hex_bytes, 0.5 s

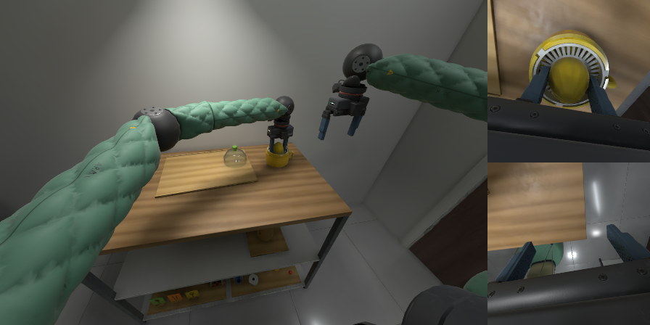R 320 240 516, 0 100 0, 97 0 26, 110. L 169 410 704, 0 100 0, 96 0 26, 56. Camera 488, 0 57 82, 100 0 0

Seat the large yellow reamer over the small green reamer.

8068008038008008000007F68047FE8008008005A1
